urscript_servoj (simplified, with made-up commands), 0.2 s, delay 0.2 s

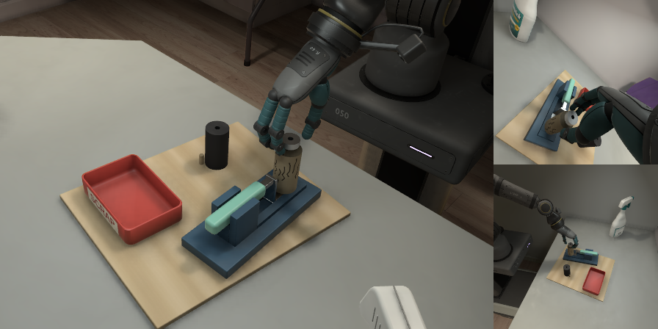R joints -3 -1 8 119 -29 33 47, 476 44 870, -2 1 -100, 96 -27 -2, 34, tips 12 16 105, 20 63 105, 5 63 105. Torso joints 391. Camera 918 315 1259, -61 -46 -65, -65 76 6
servoj([-0.0438, -0.0205, 0.1398, 2.0760, -0.4999, 0.5691, 0.8164])
rq_move(148)
set_thumb([0.012, 0.016, 0.105])
set_index([0.020, 0.063, 0.105])
set_middle([0.005, 0.063, 0.105])
set_torso([0.391])

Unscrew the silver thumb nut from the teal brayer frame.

servoj([-0.1831, 0.2791, 0.1971, 1.7128, -0.7231, 1.3042, 1.9198])
